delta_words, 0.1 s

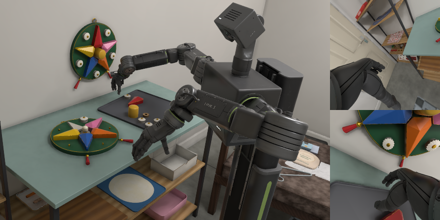R -181 741 1693, 0 100 -1, -49 0 87, 46, tips 12 10 105, 20 69 106, 6 69 106, -8 34 56, -18 33 50. L 18 573 870, 0 100 0, 95 0 30, 81, tips 13 10 103, 18 -89 104, 3 -90 105, -11 -90 102, -24 -88 86. Base. Camera 831, 5 44 90, 99 -10 0

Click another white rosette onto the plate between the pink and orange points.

R right 34 down 5 away 65 cw 15 close 1t500500500i500500500m500500500r500500500l500500500 L right 0 tipaway 0 B500500500
